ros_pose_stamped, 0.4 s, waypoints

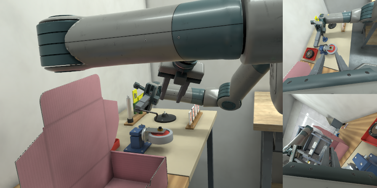R 591 -204 186, -6 100 -3, 36 -1 -93, 6. L 433 -131 256, 42 -52 -75, -90 -35 -27, 44. Base. Camera 170 715 494, 39 -89 -24, -92 -38 -8
right_pose: {position: {x: 0.5907, y: -0.2035, z: 0.1862}, orientation: {x: -0.701, y: -0.154, z: -0.109, w: 0.688}}
right_gripper: {position: 0.0056}
left_pose: {position: {x: 0.4328, y: -0.1311, z: 0.2557}, orientation: {x: 0.744, y: -0.565, z: 0.346, w: 0.084}}
left_gripper: {position: 0.0443}
base: {forward: 0.0000, left: 0.0000, turn_left: 0.000}

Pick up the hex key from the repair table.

right_pose: {position: {x: 0.5864, y: -0.2161, z: 0.1733}, orientation: {x: -0.667, y: -0.059, z: -0.096, w: 0.736}}
right_gripper: {position: 0.0000}
left_pose: {position: {x: 0.4330, y: -0.1309, z: 0.2557}, orientation: {x: 0.744, y: -0.565, z: 0.346, w: 0.084}}
